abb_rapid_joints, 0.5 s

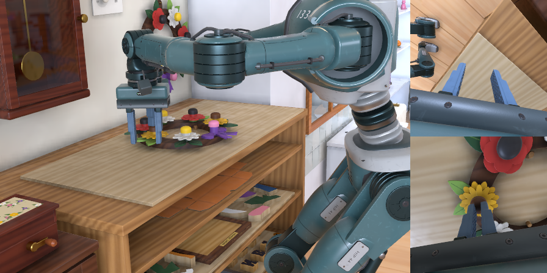R joints 71 37 -72 83 -106 94 -111, 529 -210 82, 1 0 -100, -44 -90 -1, 10. L joints 90 42 -90 98 -90 90 -32, 475 182 147, 0 0 -100, 100 2 0, 46. Torso joints 335. Base. Camera 235 1350 492, 9 -96 -28, -100 -8 -4
T_ROB_R: MoveAbsJ [71.2,37.1,-72.3,82.8,-105.8,93.6,-111.2], vmax, fine, tool0;
T_ROB_R: g_MoveTo 9.9;
T_ROB_L: MoveAbsJ [90.3,41.8,-89.9,98.3,-89.6,90.2,-32.4], vmax, fine, tool0;
T_ROB_L: g_MoveTo 45.6;
Set_torso [334.7];
Set_base [0.0,0.0,0.0];

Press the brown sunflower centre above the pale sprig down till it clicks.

T_ROB_R: MoveAbsJ [72.8,39.5,-71.4,87.0,-103.9,96.5,-109.7], vmax, fine, tool0;
T_ROB_L: MoveAbsJ [90.5,41.9,-89.7,98.6,-89.5,90.3,-32.2], vmax, fine, tool0;
Set_torso [333.6];
Set_base [0.0,-0.1,0.0];
